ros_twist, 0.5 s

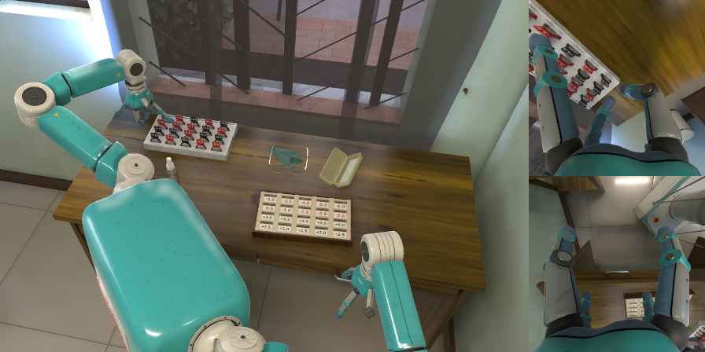R 396 -277 181, 0 0 -100, 0 100 0, 126, tips 0 -73 123, 72 0 123, 0 72 123, -72 0 123. L 202 594 177, 0 -1 -100, -68 -73 1, 14, tips 0 15 123, 94 0 111, 0 -12 122, -94 0 111. Base. Camera -80 -592 1197, 35 56 -75, 85 -53 0

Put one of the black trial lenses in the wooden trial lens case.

right_twist: {linear: {x: 0.000, y: 0.000, z: 0.000}, angular: {x: 0.00, y: 0.00, z: 0.00}}
right_gripper: {position: 0.126}
right_thumb: {thumb_x: 0.000, thumb_y: 0.000, thumb_z: 0.000}
right_index: {index_x: 0.000, index_y: 0.000, index_z: 0.000}
right_middle: {middle_x: 0.000, middle_y: 0.000, middle_z: 0.000}
right_ring: {ring_x: 0.000, ring_y: 0.000, ring_z: 0.000}
left_twist: {linear: {x: -0.020, y: 0.020, z: -0.017}, angular: {x: 0.00, y: 0.01, z: -0.02}}
left_gripper: {position: 0.017}
left_thumb: {thumb_x: 0.000, thumb_y: 0.000, thumb_z: 0.000}
left_index: {index_x: 0.000, index_y: 0.000, index_z: 0.000}
left_middle: {middle_x: 0.000, middle_y: 0.000, middle_z: 0.000}
left_ring: {ring_x: 0.000, ring_y: 0.000, ring_z: 0.000}
cmd_vel: {linear: {x: 0.000, y: 0.000}, angular: {z: 0.000}}
